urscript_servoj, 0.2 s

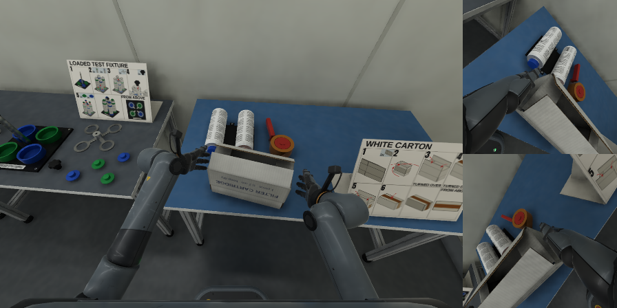R joints -27 15 -16 131 14 -56 109, 460 -173 955, 52 78 -35, 43 -59 -68, 28, tips 58 103 74, 33 143 97, 6 153 101, -22 144 97. L joints 1 12 -17 111 38 -69 85, 530 51 955, 2 -94 -34, -67 -26 69, 28, tips 59 -103 74, 33 -142 97, 6 -153 101, -22 -144 97. Torso joints 770. Base. Head 0 52. Camera 125 1 1518, 62 0 -78, 0 -100 0
servoj([-0.4663, 0.2566, -0.2725, 2.2851, 0.2524, -0.9717, 1.9000]) # right
rq_move(180) # right
set_thumb([0.058, 0.103, 0.074]) # right
set_index([0.033, 0.143, 0.097]) # right
set_middle([0.006, 0.153, 0.101]) # right
set_ring([-0.022, 0.144, 0.097]) # right
servoj([0.0136, 0.2044, -0.2922, 1.9457, 0.6553, -1.2049, 1.4759]) # left
rq_move(181) # left
set_thumb([0.059, -0.103, 0.074]) # left
set_index([0.033, -0.142, 0.097]) # left
set_middle([0.006, -0.153, 0.101]) # left
set_ring([-0.022, -0.144, 0.097]) # left
set_torso([0.770])
set_base([0.000, 0.000, 0.0000])
set_head([0.0010, 0.9016])

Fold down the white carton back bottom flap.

servoj([-0.4652, 0.2568, -0.2728, 2.2858, 0.2521, -0.9754, 1.9010]) # right
set_thumb([0.057, 0.103, 0.074]) # right
set_index([0.033, 0.142, 0.097]) # right
set_ring([-0.022, 0.144, 0.098]) # right
servoj([0.0129, 0.2035, -0.2946, 1.9468, 0.6494, -1.2050, 1.4795]) # left
rq_move(182) # left
set_thumb([0.058, -0.104, 0.074]) # left
set_index([0.034, -0.142, 0.097]) # left
set_ring([-0.021, -0.144, 0.097]) # left
set_base([0.000, 0.000, -0.0002])
set_head([0.0010, 0.9041])
